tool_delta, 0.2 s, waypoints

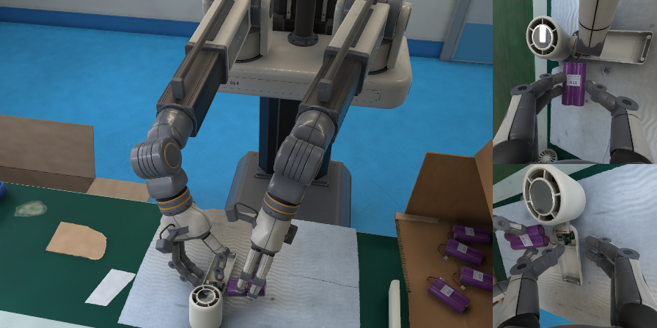R -79 717 462, 31 89 -35, -90 39 19, 30, tips 0 -24 145, 12 23 147, -12 23 147. L 0 694 432, -33 87 -36, 15 42 89, 28, tips 0 22 145, 12 -21 146, -12 -25 146. Camera 1503, 0 68 73, 100 1 0

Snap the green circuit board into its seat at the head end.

R498503507498500500485t500506499i500500500m500500500 L500500500500500500486t500488496i500505499m500514495
